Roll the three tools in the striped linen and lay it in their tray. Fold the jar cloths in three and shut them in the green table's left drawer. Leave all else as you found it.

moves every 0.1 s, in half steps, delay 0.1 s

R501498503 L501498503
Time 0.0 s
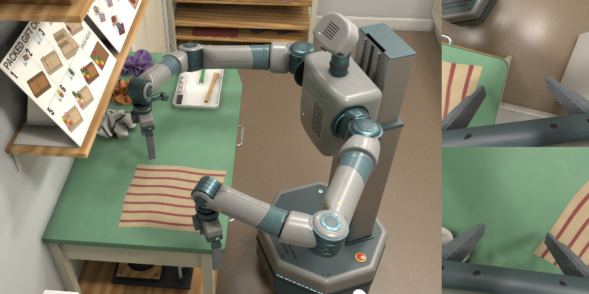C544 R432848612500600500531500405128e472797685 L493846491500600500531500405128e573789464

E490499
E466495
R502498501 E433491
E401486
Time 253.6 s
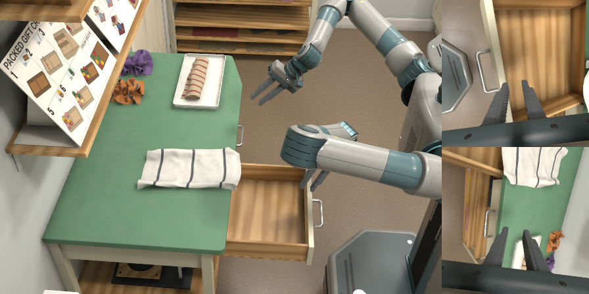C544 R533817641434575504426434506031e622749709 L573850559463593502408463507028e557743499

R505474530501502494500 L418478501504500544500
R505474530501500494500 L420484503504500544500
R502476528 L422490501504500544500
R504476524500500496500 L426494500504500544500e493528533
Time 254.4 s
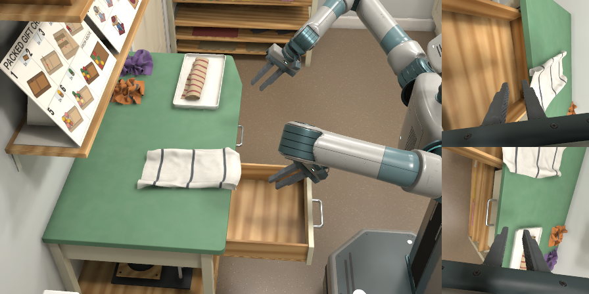C544 R534809652439579504421439506031e632748712 L544846560421561506439421505028e556748508

R502482520 L446500501503502536500
R501484516 L456500500503502530500
R503488510502502498500 L468498499502500524500e498526522
R503490506 L478498498501500516500
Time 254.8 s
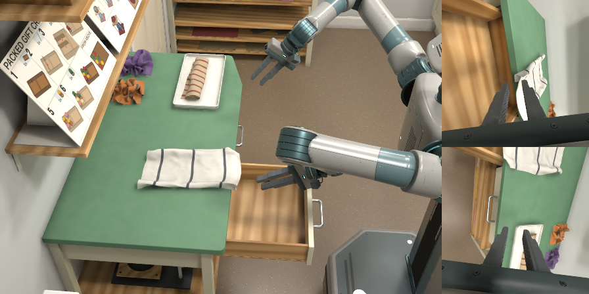C544 R534806656441581504420441506031e634748713 L533846560409542508459409504028e555757512

R502494502500500498500 L490498497
L498498498500500504500
hold
hold
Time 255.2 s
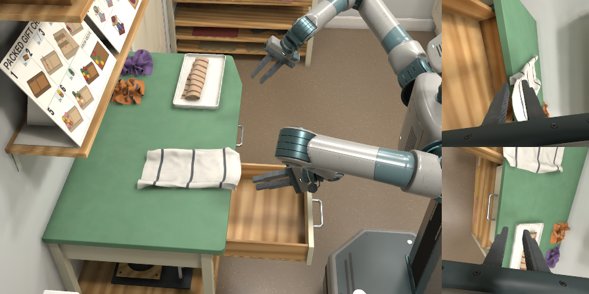C544 R535805657442581504419442506031e635747713 L530846560407535508465406503028e555759515

hold
hold
R503500494498500500500
R505502484494500499500e496494496
R508506471490498497500e494496497
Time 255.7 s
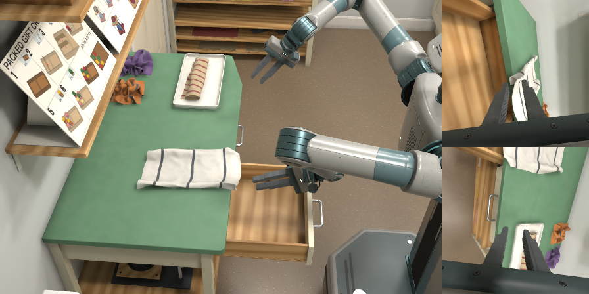C544 R535805657442581503419442507031e635747714 L530846560406535508466406503028e555759515

R511510459484498495500e494496497
R513512445475496494500
R516514432469496491500
R519512422461496489500e494510501
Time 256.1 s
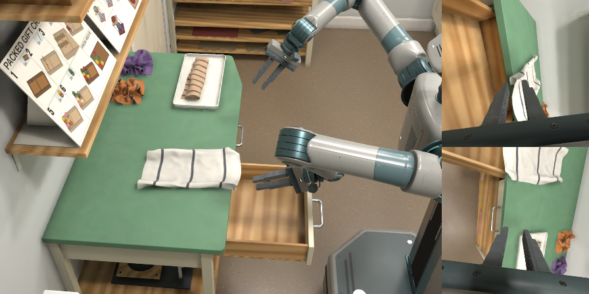C544 R536808649445583493417446512031e634747713 L530846560406535508466406503028e555759515

R522508410457498488500e492508499
R524502402451500486500e494512503
R525494393444502485500e492514501
R525482390438504483500e492514501
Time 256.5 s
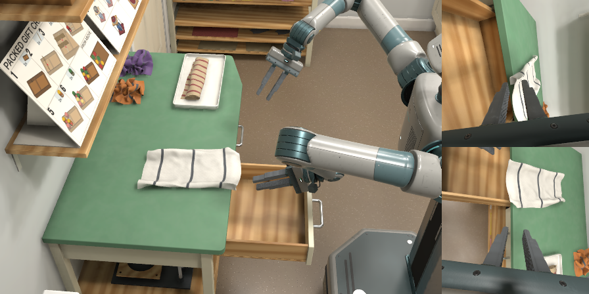C544 R540809633451582470413458525031e633748713 L530846560406535508466406503028e555759515

R523470388432508482500e492516501
R519456388428510480500e492520503
R511444395426516478500e490520501
R500430406422520477500e490522501
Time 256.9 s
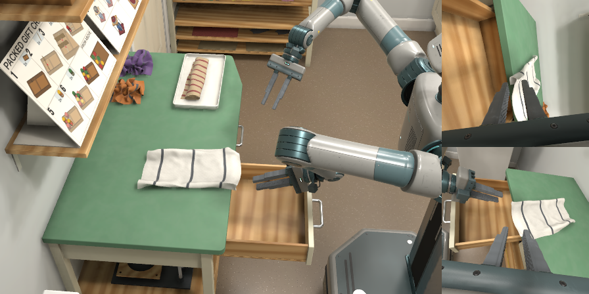C544 R543804613458568440411483543031e632750713 L530846560406535508466406503028e555759515

R489418419420524475500e490522501
R474412436417530473500e490524501
R460410457417536469500e490526501
R446414480419542467500e490528501
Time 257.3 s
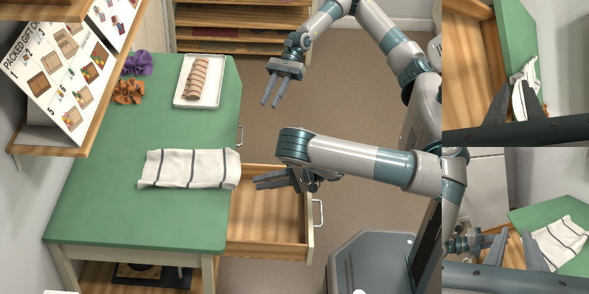C544 R540790600455540420420522556031e630753713 L530846560406535508466406503028e555759515

R432420504421546465500e490532503
R424432527423550464500e490528501
R418446545427552464500e490532503
R417466563433556464500e490528501
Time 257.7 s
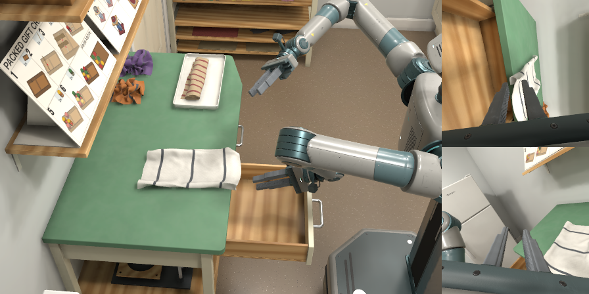C544 R528777601438513423446565554031e629757713 L530846560406535508466406503028e555759515

R420486575439556463500e490526501
R429502580445556463500e488522497
R441516581451556462500e486520495
R455532580459556463500e483516493
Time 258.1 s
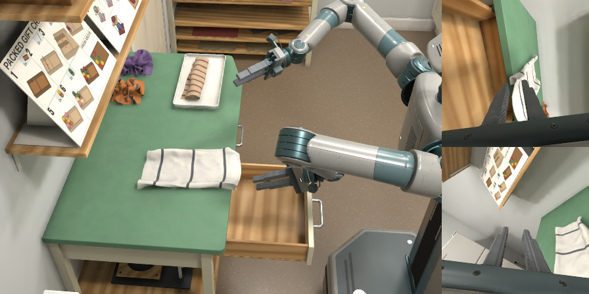C544 R513774615417504445481592536031e627761713 L530846560406535508466406503028e555759515

R468544575465552463500e483512493
R484554570473548462500e486512495
R497562560479544462500e483512493
R511568553485540461500e483508491
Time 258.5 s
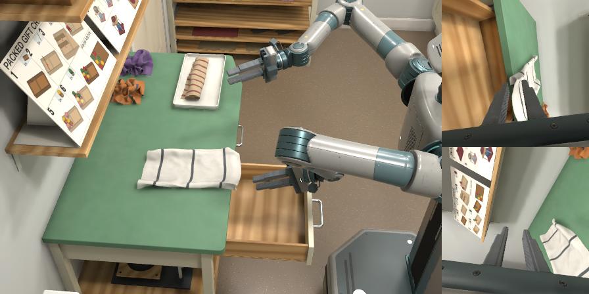C544 R508783629406517472513598516031e625763713 L530846560406535508466406503028e555759515

R522570544489536461500e483506491
R531566537493532460500e483506491
R541566531495528462500e485508493
R544562524499524464500e483506491
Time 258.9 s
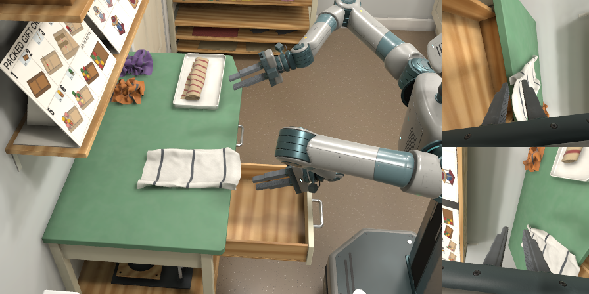C544 R511796637408538490538592503031e624765712 L530846560406535508466406503028e555759515

R546558520499520466500e485506491
R548552516501516468500e487506493
R545544512502514472500e487504493
R541534511502510476500e492502495
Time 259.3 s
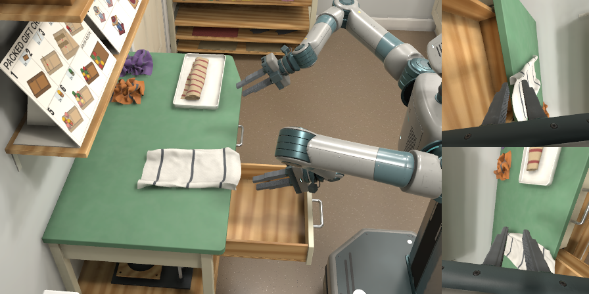C544 R520807641418557501556582497031e622766711 L530846560406535508466406503028e555759515

R535528507502508480500e494502499
R529520506503506486500e494502497
R520512502503504490500e492502495
R512508501
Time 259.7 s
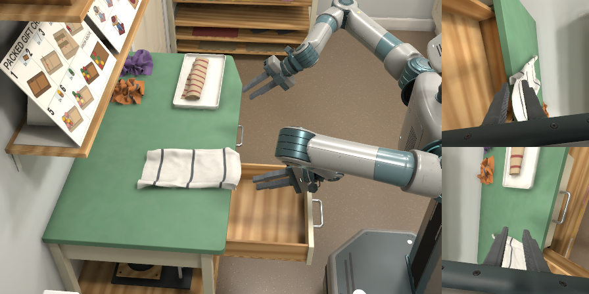C544 R525812643425566505565576495031e621766711 L530846560406535508466406503028e555759515

hold
R504498498
hold
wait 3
R501506490500500502497
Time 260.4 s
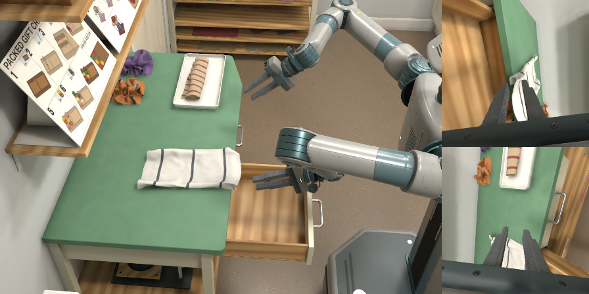C544 R526813643426567506567574495031e621767711 L530846560406535508466406503028e555759515

R502514482500500504500
R503528470501500508500
R505536459501500512500
R506550449501502516500
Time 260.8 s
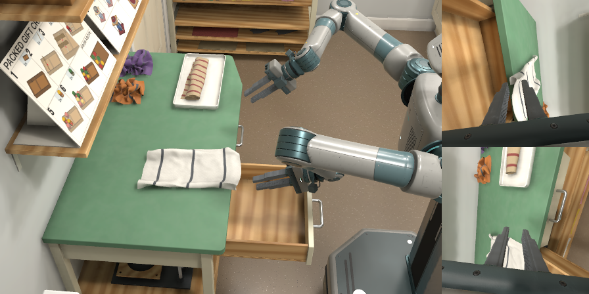C544 R526815640424565506565576495028e619768710 L530846560406535508466406503028e555759515

R505558439502500518500
R507564435502500520500
R506564433502500520500e442568457
R508564433502500522500e442570451
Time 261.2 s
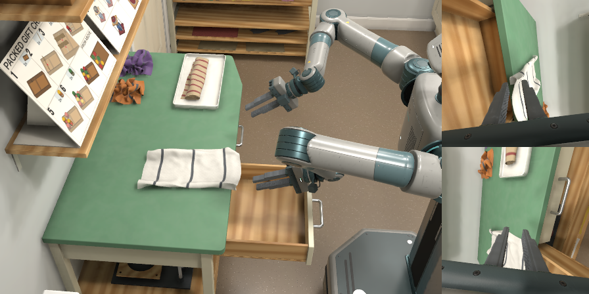C544 R527826631418557507557582495028e610777705 L530846560406535508466406503028e555759515

R508564431502500522500
R508564431500500520500
R506562433500500520500
R507556441502500518500
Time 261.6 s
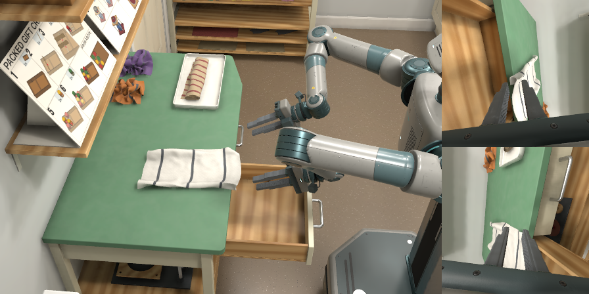C544 R528838619411546508546589496028e600791696 L530846560406535508466406503028e555759515

R508548449501500516500
R507536461501500512500
R506526471501500508500
R505514484
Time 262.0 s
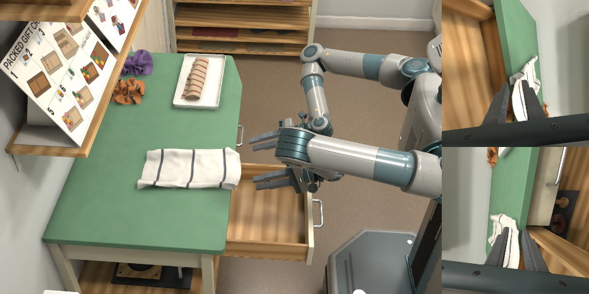C544 R529847609407537508536593496028e595804686 L530846560406535508466406503028e555759515

R503506492500500502500
R502500496
hold
hold
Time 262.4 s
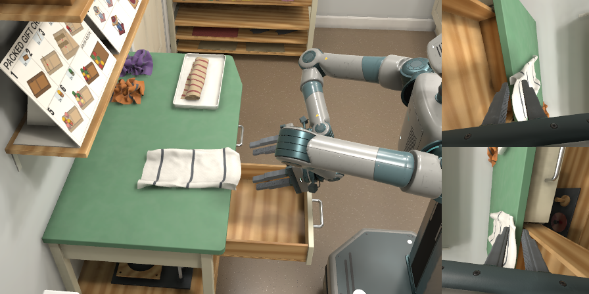C544 R529850607407535508535594496028e594807684 L530846560406535508466406503028e555759515

R500498496500500500506 L498504500500500500494
R497498494 L494508504
R493498491502500498500 L491516511
R491498487502500496500e485488491 L489522515500500502500
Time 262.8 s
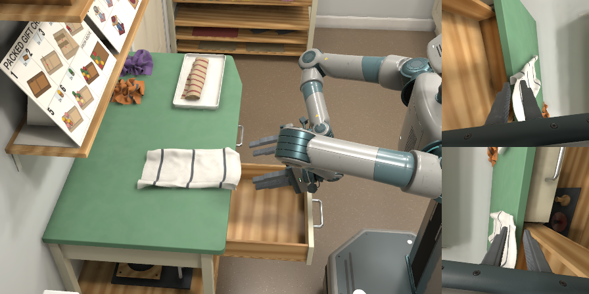C544 R529850607407535508535594496034e594807684 L529847561406535507466406503022e555760515

R489498483499498494500 L486528519
R488500479499498494500 L482534524e496544504
R486498477499500494500 L478536528502500502500e493556491
R486498477499500492500 L480536526502500504500e492572481
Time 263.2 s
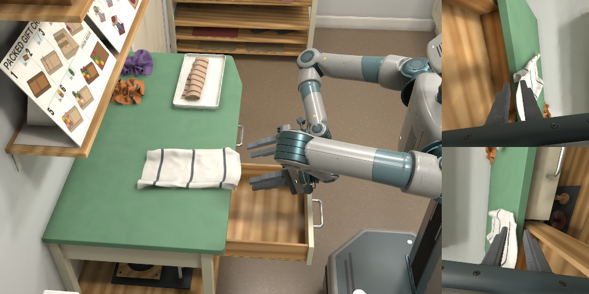C544 R527850605408538507538593497034e591806682 L527852564406534507466406503022e555765517

R488498481 L482532522e494568478
R491498483499500494500 L486526519e496560476
R495500486 L489520515e498552478
R495498490 L493512511e498536480
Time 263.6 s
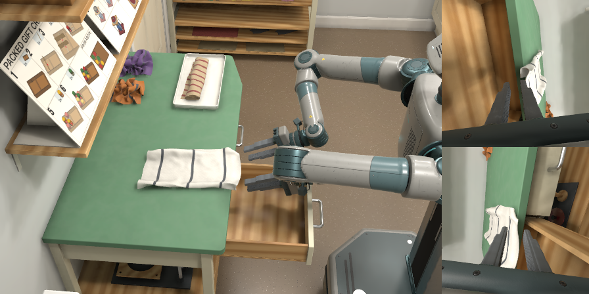C544 R524850601409542507541591496034e588805679 L523858569406532507468405503022e554777514

L496510504e499524486
R500498496
hold
hold
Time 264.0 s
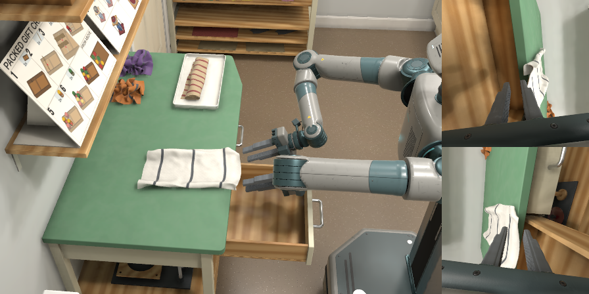C544 R523850600410542507542591496034e587805678 L522861571406532507468405502022e553782512

hold
R500500498 L498500498e501512494
R498504498 L494506499e501522486
R494508499500498498500 L490512499e500528482
R492514499 L486516501e500530482
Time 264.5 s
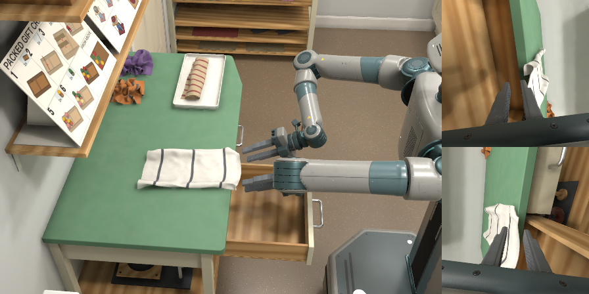C544 R523851600410542507542591496034e587804678 L521861571406532507468405503022e553783511

R486510501 L480512502500502502500e500526480
R484508499 L476508500e500522478
R482504500 L476502500e500518476
R480504500 L476496500e500514476
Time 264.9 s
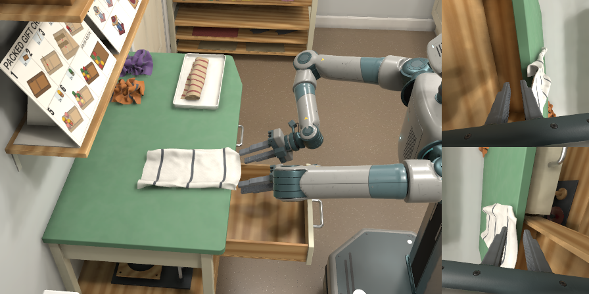C544 R520853600410543507543590496034e588805678 L517864571405532508469405503022e553788507

R482502500 L484486499
R486500501 L492478499
R490500499 L498472498
R492500499 L500470496
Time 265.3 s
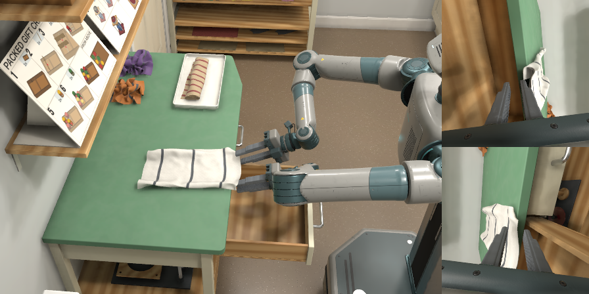C544 R517854601410543506543590496034e587805678 L514862571405532508469405503022e553788504

R492500499 L499476488
R494500499 L496484480
R494498499 L496490474
R496498498 L496494472e499502466
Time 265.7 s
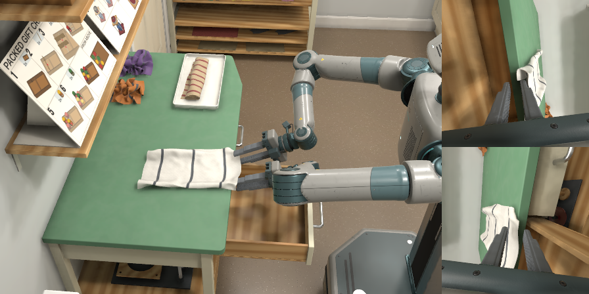C544 R515854601410543507543590496034e587805677 L513858569405532508469405503022e553785502

R498498498 L496496476e501514464
L496498480e501516468
R500498498 Le502514480
R500498500
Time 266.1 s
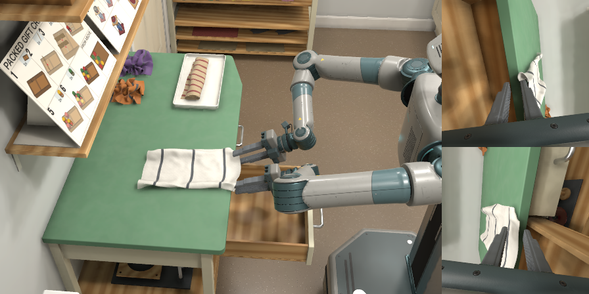C544 R514854601410543506543590496034e587805677 L512858565405532508468405503022e553786496

hold
hold
hold
R502498498502500500466
hold
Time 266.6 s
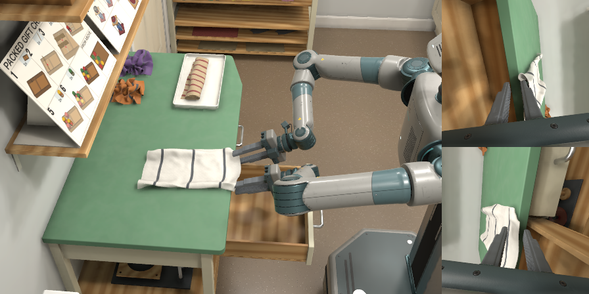C544 R514854601410543506543590496034e587804677 L512858565405532508469405503022e553787495

hold
hold
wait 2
R506498499 L508500499500500500508
R510496499 L516500501
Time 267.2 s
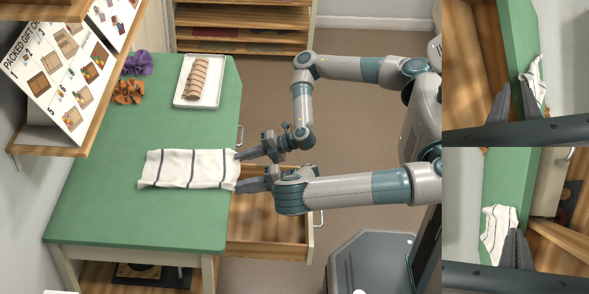C544 R514854601410543507543590497002e587804677 L512858565405532508469405503022e553787495

R514496499 L528502502
R518496496 L538502503
R520496496 L542502498500498500500
R522496496 L544498496
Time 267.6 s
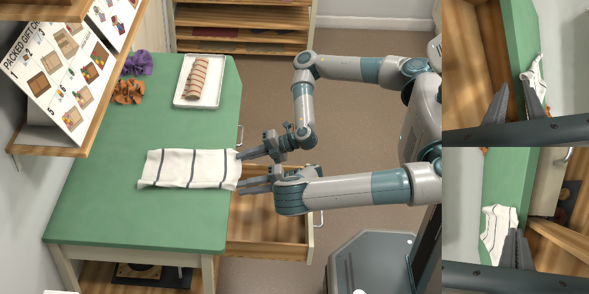C544 R516854601410543507543590497002e587805677 L516858565406532508468405503030e553789495

R522496498 L544496492e501508508
R524494498 L543494490e501506508
R524494498 L543492488e501506506
R522494498 L541492488e500506504
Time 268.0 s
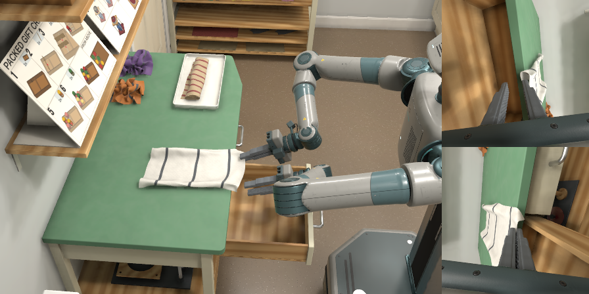C544 R520854600410543507543590497002e588806678 L524858564406532508468405503030e553791497

R518496496 L533494491
R514496499 L526496494
L516498497
R506498497
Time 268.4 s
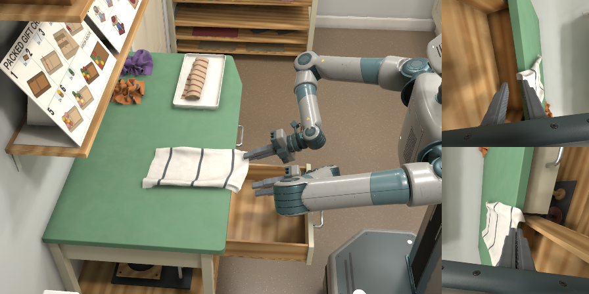C544 R523853600410543507543590497002e588806678 L530857563405532507468405503030e554792498

hold
hold
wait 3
R500496504 L504498498
R499496510498498502500e507490513 L504496500
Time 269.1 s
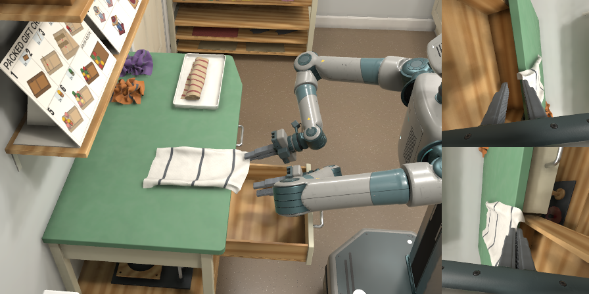C544 R523853600410543507543590497002e588806678 L531857563405532507468405503030e554793498

R500494518 L506496499
R498494524500496500500 L508496501
R498496526500494500500 L510498501
R496496528500494500500 L510498501
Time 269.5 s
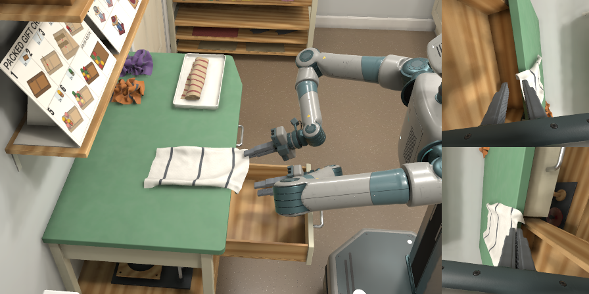C544 R523853603410543505543590497002e590804681 L532857563405532507468405503030e554793498

R498494528500494500500 L508498501
R496492528500494500500 L508496501
R496494526500494500500 L508496499
R496494528500494500500 L510496499
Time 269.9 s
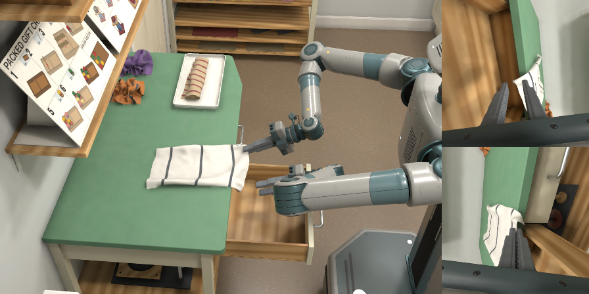C544 R522852609410543501543590499002e595802688 L533857564405532507468405503030e554793499

R498494528500494500500 L510498499
R498494526500494500500 L508498501
R498496522e518484521 L508498501
R497496516500496500500 L506496499
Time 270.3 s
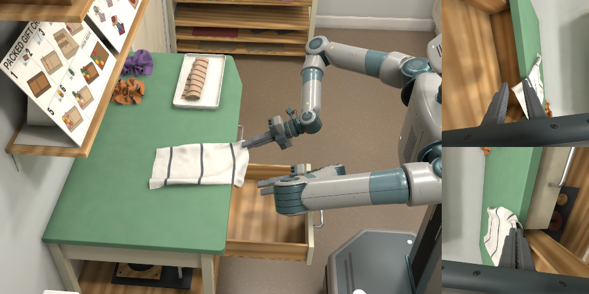C544 R521851614410543498543590500002e600799694 L534856564405532507468405503030e554794500

hold
hold
R502498500
hold
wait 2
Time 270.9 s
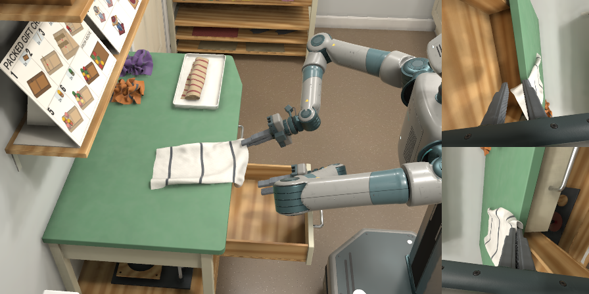C544 R521851616410543497543590501002e602797696 L535856564405532507468405503030e554794500

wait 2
R500486496498504500500 L502492498504500500510
R495474492494506501500 L502486500508498499500
R489456489490510501500 L502474500512496499500
R485444487486512501500 L502466500516494499500
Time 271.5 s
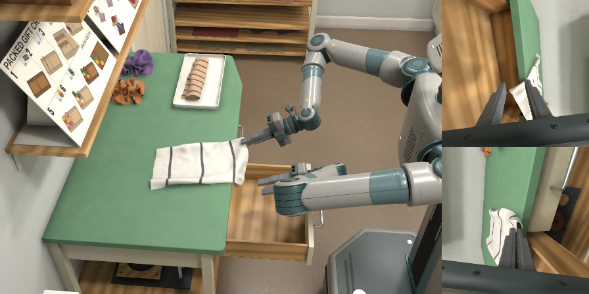C544 R520849615410543498543590497002e601797696 L535855564406532508468405500040e554794499

R478428482480516502500e472476480 L500456500522494500500e499488484
R476418480476520502500e468472477 L500452498526492500500e496486480
R474410478474522502500e464470473 L500446498526492498500
R474408478474522500500e463470469 L502446498528492498500
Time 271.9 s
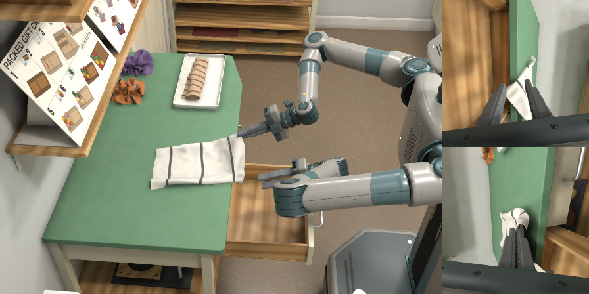C544 R516836613410543502541589481002e597793693 L535847564405532508468407486040e554792497

R472408476474522500500e463468471 L500446502530492497500
R474408474472520500500e465468469 L494450503532492497500
R474412474468520501500e467472465 L490454503534494495500
R474412472466522501500 L486458503536496493500
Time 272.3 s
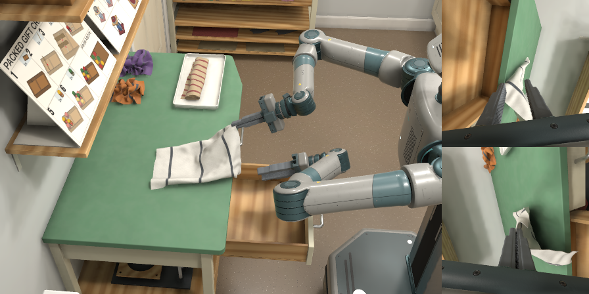C544 R511820609410543506538584461002e591787687 L534838565406533509466412467040e553790493

R474416472464522501500 L484460505537496491500
R475418470464520501500 L482464506537496491500
R475420470462518501500 L480466506537498491500
R476420472462518501500e473478464 L480466506537498491500e508500451
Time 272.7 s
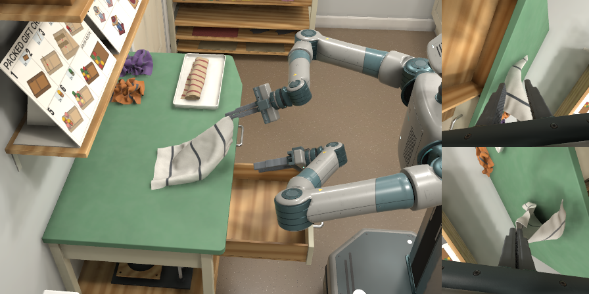C544 R506805604411545508531573439002e585783681 L531831566408536514463424447040e554790485

R478422472464520501500e473476462 L483464508539498491500e508502455
R478422472464520501500e473476460 L482464506540498493500e508500455
R478422472464520501500 L482466506538498493500e508504455
R476422472462520501500 L482464506537498491500
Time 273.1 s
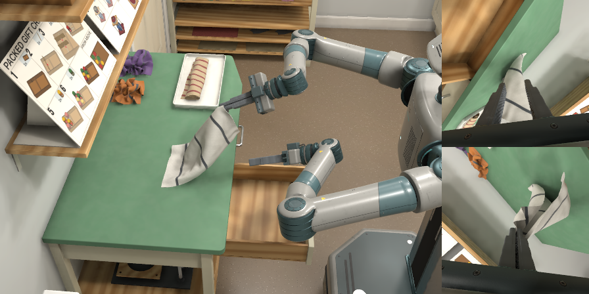C544 R501791599412547508522556420002e580778674 L527826567409537521460442430040e555790477

R476422472464520501500 L483464508537498491500
R478422472464520503500 L483464508539498491500
R478424472464518503500 L481466508539498491500
R478422472462518503500 L483464508539498491500
